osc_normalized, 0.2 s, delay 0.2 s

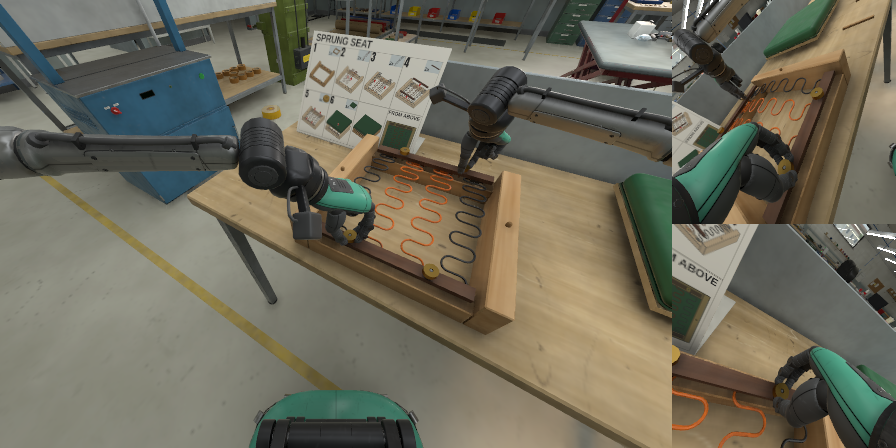R 644 -318 81, 2 -2 -100, 72 -70 3, 15, tips 13 32 124, 24 61 125, 5 63 125, -10 43 56, -22 42 51. L 426 -27 80, 1 -4 -100, -37 93 -4, 13, tips 18 -33 124, 24 -59 125, 5 -63 125, -10 -43 56, -22 -42 51. Base. Head 0 38. Camera 176 0 415, 64 0 -77, 0 -100 0

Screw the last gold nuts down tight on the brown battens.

[0.002, 0.001, 0.000, 0.001, -0.002, -0.079, 0.99, 0.000, 0.000, 0.000, 0.000, 0.000, 0.000, 0.000, 0.000, 0.000, 0.000, 0.000, 0.000, 0.000, 0.000, 0.000, 0.000, 0.000, 0.000, 0.000, 0.000, 0.000, 1.00, -0.008, 0.002, 0.000, 0.000, -0.003, 0.007, 0.001, 0.003, -0.007, 0.000, 0.000, 0.000, 0.000, 0.000, 0.000, 0.000, 0.000, 0.000, 0.000, 0.000]
